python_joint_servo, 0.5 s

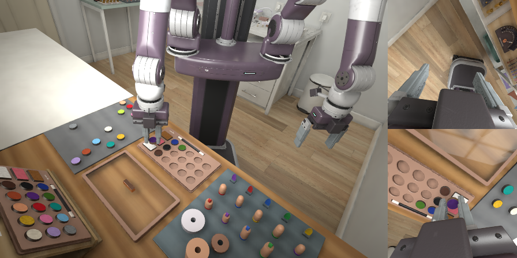R joints 12 26 31 98 -1 26 -11, 421 -269 808, -1 -1 -100, -1 -100 1, 24. L joints 7 27 24 102 0 27 -7, 430 237 825, 0 0 -100, 0 -100 0, 94. Torso joints 635. Base. Camera 901 -189 1265, -76 7 -65, 2 100 8
right.servo_j([0.214, 0.445, 0.541, 1.702, -0.021, 0.457, -0.190])
right.gripper.move(0.024)
left.servo_j([0.131, 0.467, 0.418, 1.779, -0.001, 0.478, -0.130])
left.gripper.move(0.094)
torso.move(0.635)
base.move(0.000, 0.000, 0.000)

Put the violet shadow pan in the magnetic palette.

right.servo_j([0.033, 0.483, 0.553, 1.679, 0.005, 0.432, -0.032])
right.gripper.move(0.000)
left.servo_j([0.131, 0.466, 0.418, 1.781, 0.000, 0.477, -0.131])
